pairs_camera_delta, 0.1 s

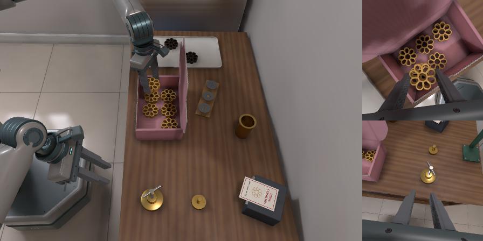R -215 149 787, 44 46 77, 4 85 -53, 35. L -112 -140 1068, 5 58 82, -41 76 -51, 61. Base. Camera 949, 6 -53 -85

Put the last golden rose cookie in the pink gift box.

R: position x=+0 y=+0 z=+0 | L: position x=+2 y=+61 z=-37 rotation rx=-0.6 ry=+4.7 rz=+6.7 grip=-2 | base forward=+0 left=+0 turn_left=+0.0
